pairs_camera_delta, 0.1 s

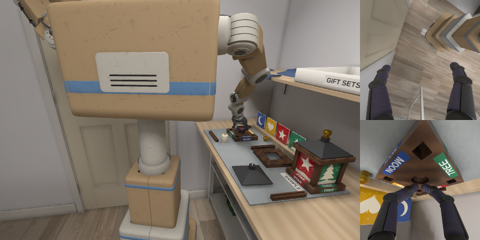R 402 62 1175, 38 55 74, -80 -21 57, 4, tips 0 -11 146, 0 10 146. L -392 -198 900, 2 94 35, 59 28 -76, 126, tips 0 75 146, 0 -74 147. Base. Camera 543, -1 -93 -36

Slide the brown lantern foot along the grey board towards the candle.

R: position x=+0 y=+5 z=+2 grip=+1 thumb thumb_x=+0 thumb_y=+0 thumb_z=+0 index index_x=+0 index_y=+0 index_z=+0 | base forward=+0 left=+0 turn_left=+0.0
